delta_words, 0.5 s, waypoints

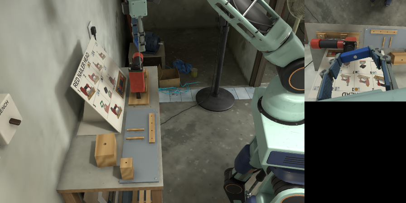R -75 463 944, 0 100 0, 31 0 -95, 75. Base. Camera 783, -3 64 77, 100 4 0

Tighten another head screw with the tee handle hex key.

R left 2 up 8 tipaway 1 ccw 10 close 10 B500500500
